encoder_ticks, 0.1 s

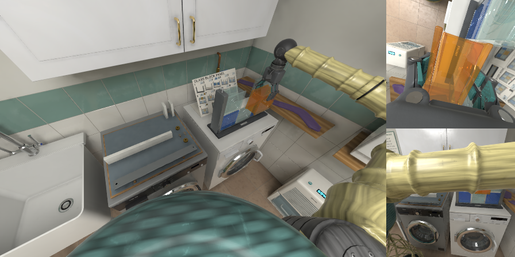R joints 100 70 88 97 -86 -97 -85, 720 -520 1159, 0 0 -100, 93 36 0, 80. Torso joints 743. Base. Head -8 48. Camera 128 -15 1589, 66 -9 -75, -14 -99 0
3186,2846,3055,3147,1072,941,1084,80,743,0,0,2048,1956,2596

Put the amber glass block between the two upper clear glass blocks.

3190,2809,3047,3111,1073,945,1085,70,743,0,0,2048,1956,2596
